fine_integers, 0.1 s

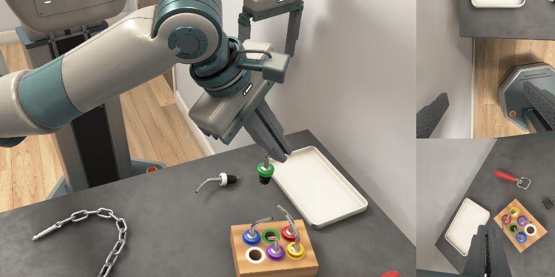R 728 97 248, 13 49 -86, 24 -86 -45, 4. L 386 351 161, 0 0 -100, 0 -100 0, 128. Camera 1061 -233 663, -65 40 -65, 53 85 -1
72801,9688,24836,-26153,-2827,-2536,369,38646,35082,16091,-31410,8,35,12800

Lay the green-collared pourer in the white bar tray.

71646,12610,25233,-26232,-4870,-3653,0,38624,35080,16105,-31408,7,12,12800
